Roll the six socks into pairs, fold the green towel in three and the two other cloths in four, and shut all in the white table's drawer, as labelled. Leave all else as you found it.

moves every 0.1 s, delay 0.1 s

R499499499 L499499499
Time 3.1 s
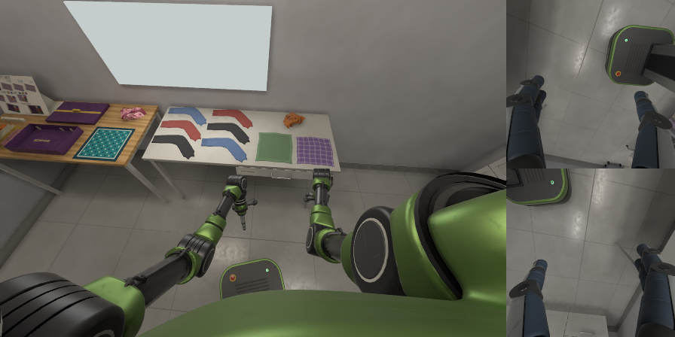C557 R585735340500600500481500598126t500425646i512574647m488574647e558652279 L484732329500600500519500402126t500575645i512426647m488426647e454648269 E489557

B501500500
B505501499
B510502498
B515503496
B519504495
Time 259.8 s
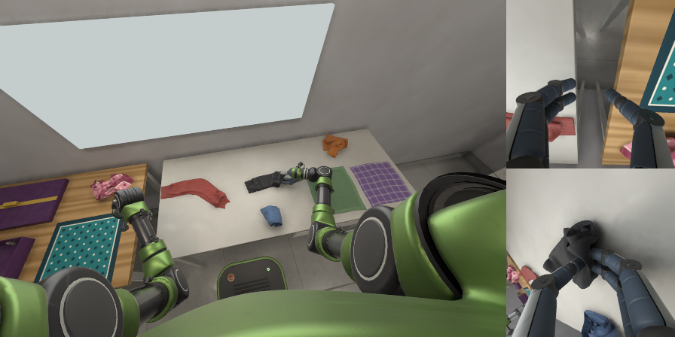C557 R542716374448584518579555472003t500486646i512506647m488506648e560652280 L369703313500600500401500484042t500530645i512471647m488471647e436655245 E489557

R494483493496489486500t500528485
R493484495496488484500
R492485497496488483500
R490486500496489482500
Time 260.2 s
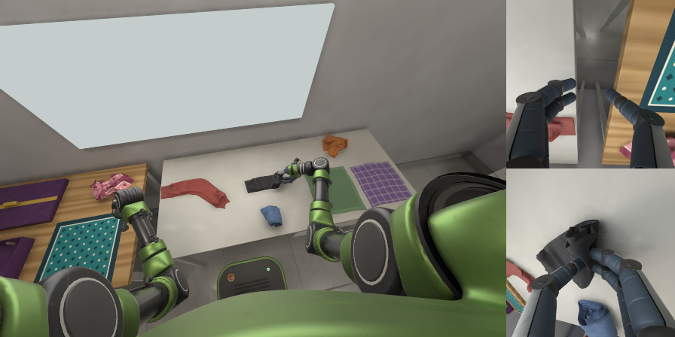C557 R540710371463593508591537482003t500486646i512506647m488506648e557652280 L369703313500600500401500484042t500530645i512471647m488471647e436655245 E489557

R488488503497489481500
R486489505498490481500
R485491507498490480500
R484492507499491480500
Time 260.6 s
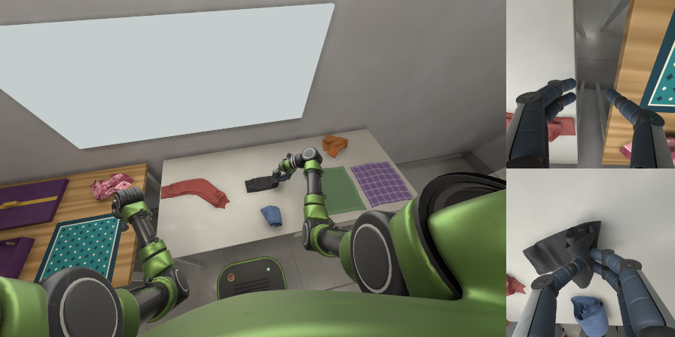C557 R536707372481598502598519491003t500486646i512506647m488506648e555651283 L369703313500600500401500484042t500530645i512471647m488471647e436655245 E489557

R483494507499491480500
R483495504500491480500
R483497502500491480500
R484499498501490480500
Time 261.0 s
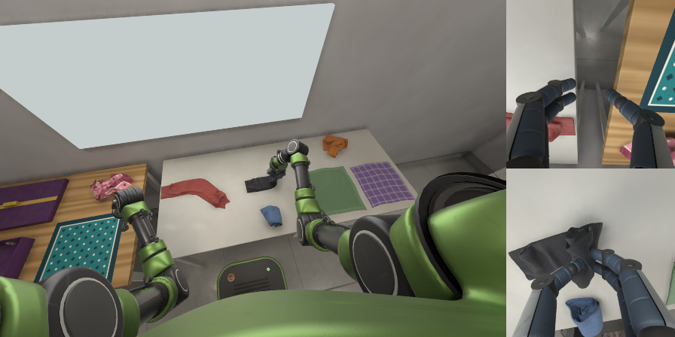C557 R531705375507600500600493503002t500487645i512506647m488506648e550649289 L369703313500600500401500484042t500530645i512471647m488471647e437655245 E489557

R484501496502490481500
R484503494502490481500
R483504493503490481500
R483506493503490481500
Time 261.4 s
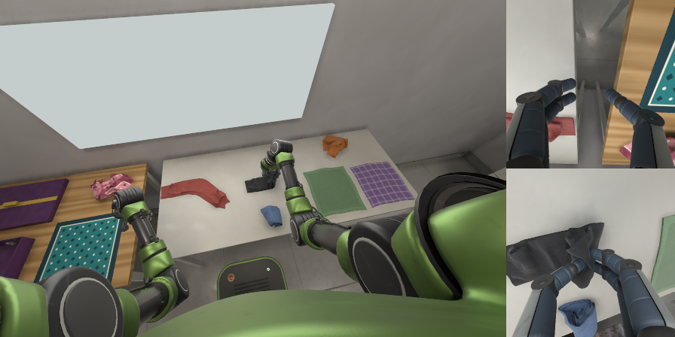C557 R527706374526596503596473512002t500487645i512506647m488506648e546649289 L369703313500600500401500484042t500530645i512471647m488471647e437655245 E489557

R483508493503490482500
R485509493504490483500
R486511494504491485500
R487512494504491487500
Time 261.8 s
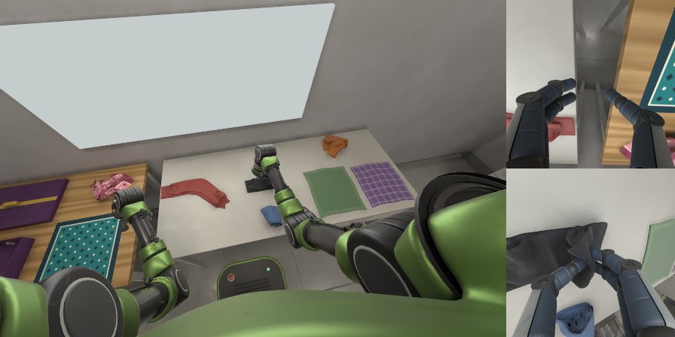C557 R522709372545589511586454521002t500487645i512506647m488506648e541649288 L369703313500600500401500484042t500530645i512471647m488471647e437655245 E489557

R489512495503493489500
R492510496502494492500
R495507497
R499504498501498498500
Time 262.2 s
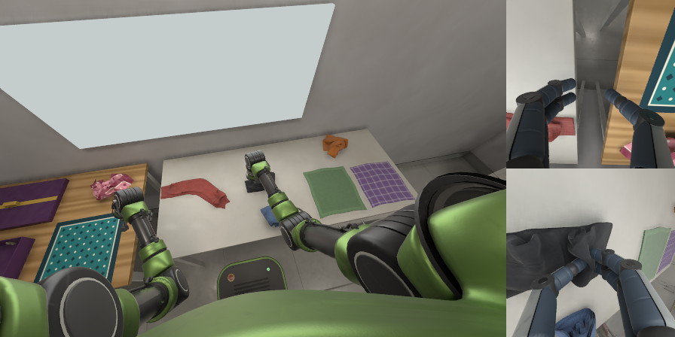C557 R518712371554582518578443526002t500488645i512506647m488506648e538649287 L369703313500600500401500484042t500530645i512471647m488471647e437655245 E489557

R500501498
hold
hold
hold
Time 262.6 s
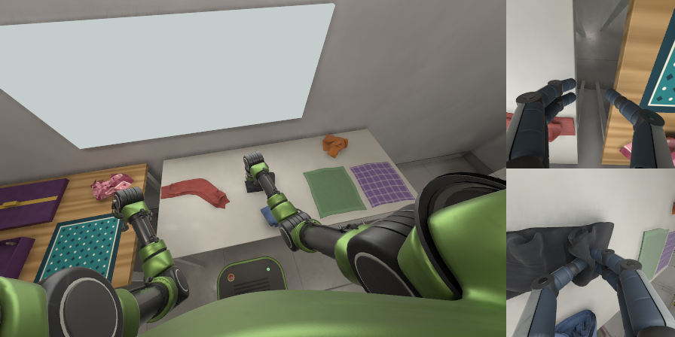C557 R518713370555581519577442526002t500488645i512506647m488506648e538649287 L369703313500600500401500484042t500530645i512471647m488471647e437655245 E489557

Ri500479489
Rt500519491i500485492m500484491
Rt500505497i500500497m500499496
Rt500494500i500510499m500510498
Rt500492501i500512499m500512499
Rt500491502i500511500m500511500
Rt500493501
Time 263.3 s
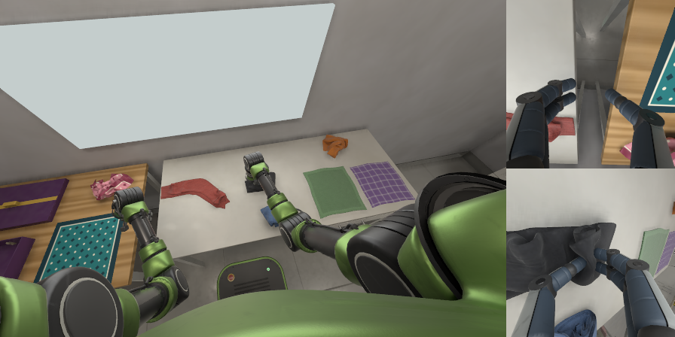C557 R518713370555581519577442526013t500484645i512514646m488514646e538649287 L369703313500600500401500484042t500530645i512471647m488471647e437655245 E489557

Rt500498500i500502500m500502500
Rt500501500i500499500
Rt500503499m500498499
Rt500507498i500495499m500494498
Rt500511496i500492497m500491497
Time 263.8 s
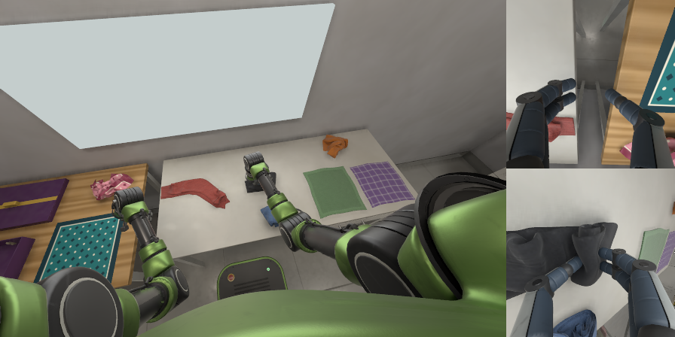C557 R518713370555581519577442526022t500480645i512519646m488519646e538649287 L369703313500600500401500484042t500530645i512471647m488471647e437655245 E489557

Rt500509497i500494498m500493498
Rt500504499i500497499
Rt500499501i500500501m500500501
Rt500498501i500501501m500501501
Rt500498501i500501501
R499500499499500503500t500495501i500504501m500504501
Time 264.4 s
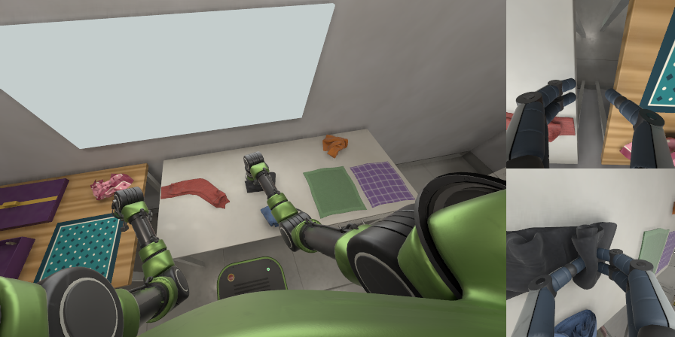C557 R518713370555581519577442526012t500486644i512516646m488515646e538649287 L369703313500600500401500484042t500530645i512471647m488471647e437655245 E489557

R497500498498500507500t500488502i500510501m500511501
R496500498496500511500t500485502i500514501m500515501
R495500497495500514500t500487501
R495500497494500515500i500507500
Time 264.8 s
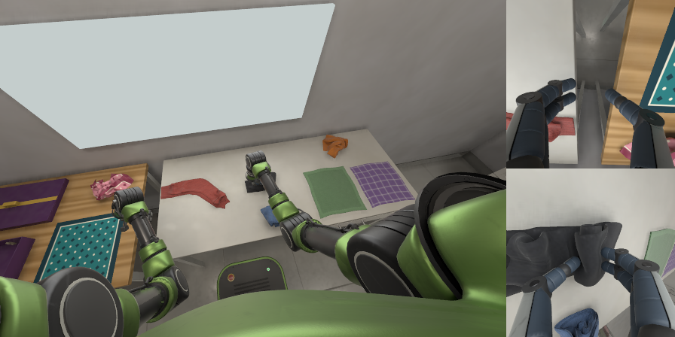C557 R516713370547587516582451528038t500472646i512527647m488527647e539649287 L369703313500600500401500484042t500530645i512471647m488471647e437655245 E489557

R495500497495500516500
R496497498495500515500
R497493498496500513500m500501500
R499489499496500511500
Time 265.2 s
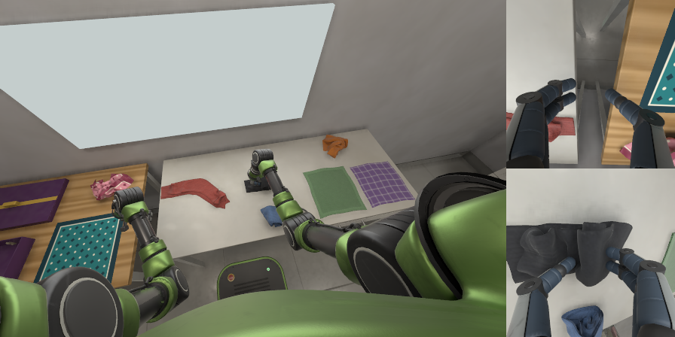C557 R514713369531594511589467531045t500468646i512530647m488530647e541649287 L369703313500600500401500484042t500530645i512471647m488471647e437655245 E489557

R500487499497500509500
R502486499497500508500
R503486500497500509500
R504487500497500509500
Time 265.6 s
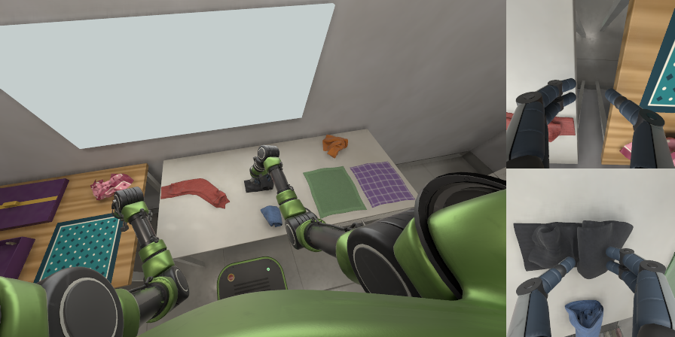C557 R514709369523597508592476532045t500468646i512530647m488530647e542649287 L369703313500600500401500484042t500530645i512471647m488471647e437655245 E489557

R506487501497500509500
R507488501497500509500
R509489502496500510500
R510491503496500511500
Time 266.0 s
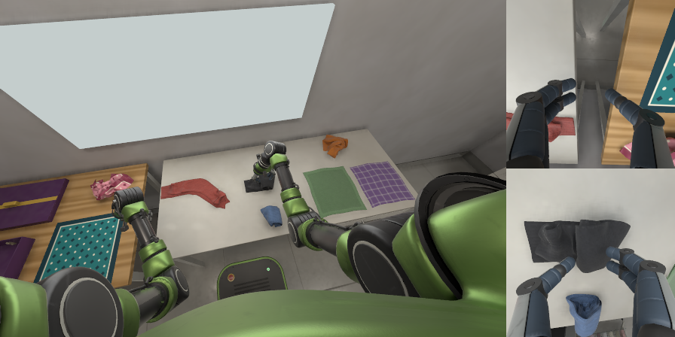C557 R516705370511599504594489532045t500468646i512530647m488530647e545649289 L369703313500600500401500484042t500530645i512471647m488471647e437655245 E489557

R512493504496500511500
R513496504496500511500
R514497504497500510500
R514498504497500508500
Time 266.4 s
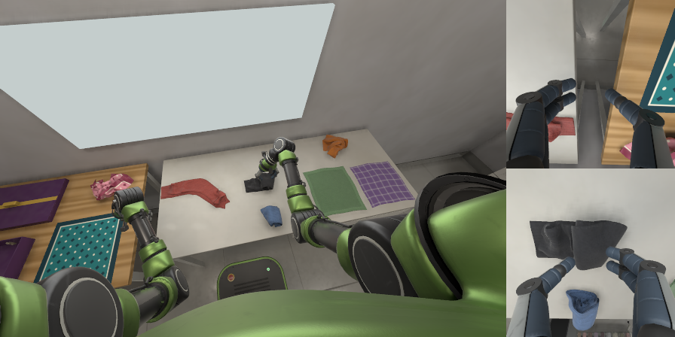C557 R519703371499600500594501533045t500468646i512530647m488530647e547649291 L369703313500600500401500484042t500530645i512471647m488471647e437655245 E489557

R514499504498500507500
R514499503498500506500
R514499503498500506500
R514499504498500505500
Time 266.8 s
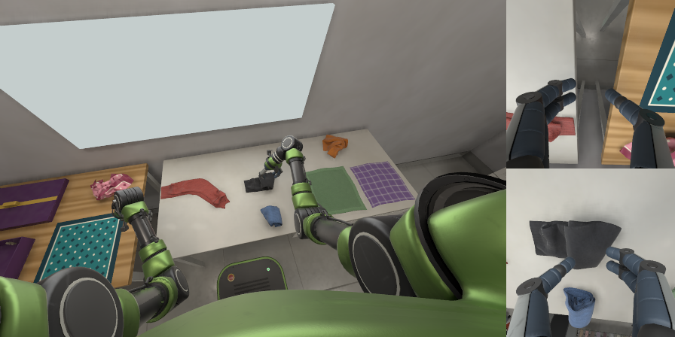C557 R523703372491600497594509533045t500468646i512530647m488530647e549648293 L369703313500600500401500484042t500530645i512471647m488471647e437655245 E489557

R513499504499500504500
R511499503499500503500
R508499502
hold
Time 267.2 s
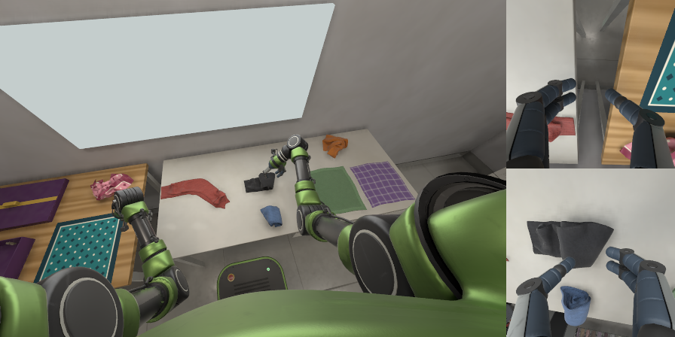C557 R527703374486599495593514532045t500468646i512530647m488530647e551647295 L369703313500600500401500484042t500530645i512471647m488471647e437655245 E489557

hold
hold
hold
R504500498499503502500t500503499i500498499m500498499
R507501497499507505500t500508498i500494499m500494499
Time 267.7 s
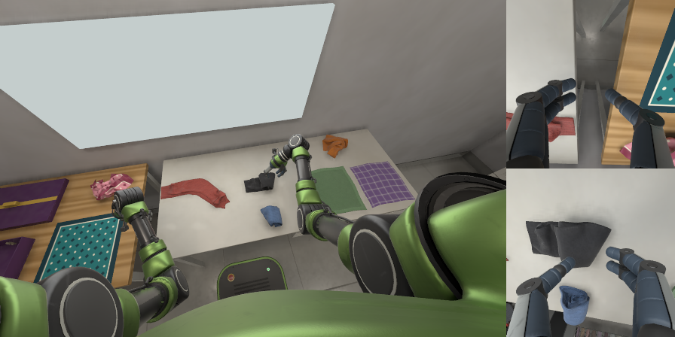C557 R528703374486599495593515532045t500468646i512530647m488530647e552647296 L369703313500600500401500484042t500530645i512471647m488471647e437655245 E489557

R512503496498511508500t500503500i500498500m500498500
R514504495498514510500t500508498i500494499m500494499
R515506495498516511500t500497501i500501501m500501501
R514507494498517512500t500497501
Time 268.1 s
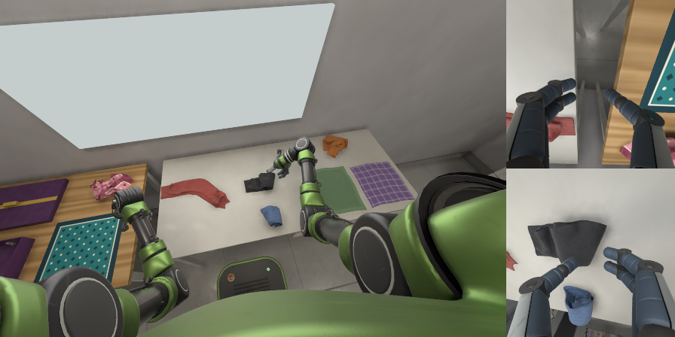C557 R531704373475597495595525518033t500475644i512525646m488525646e555648292 L369703313500600500401500484042t500530645i512471647m488471647e437655245 E489557

R513508495499516512500
R512509495499515513500m500501500
R511511496500514514500i500501500
R509513496500512514500
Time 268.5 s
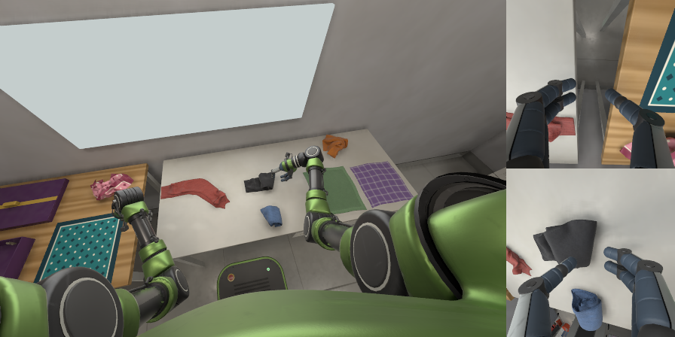C557 R535707372463593499593537502039t500471646i512527647m488528647e557649289 L369703313500600500401500484042t500530645i512471647m488471647e437655245 E489557

R506515497500508513500
R502516498501504512500
R498515499501502510500
R495514499501501508500
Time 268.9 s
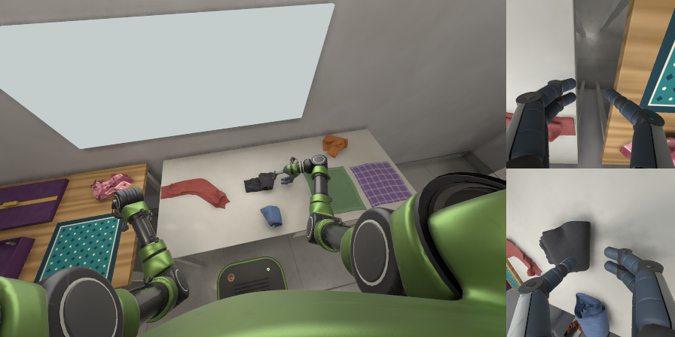C557 R536712371448585503585552494040t500471646i512528647m488528647e560649288 L369703313500600500401500484042t500530645i512471647m488471647e436655245 E489557

R491511499
R488508500501500503500
R485504500
R484502500
